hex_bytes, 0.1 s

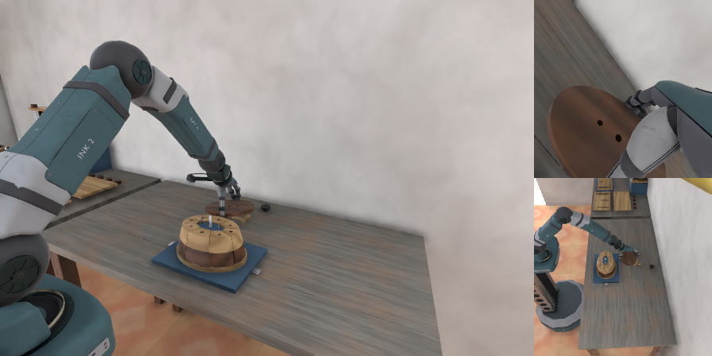R -117 429 892, 11 99 1, 25 -4 97, 96, tips 14 -23 117, 22 107 123, 5 106 125. Base. Camera 514, 1 34 94, 100 -3 0

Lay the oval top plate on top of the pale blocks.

7D071E750805813832000800800800800800800800800800800800800
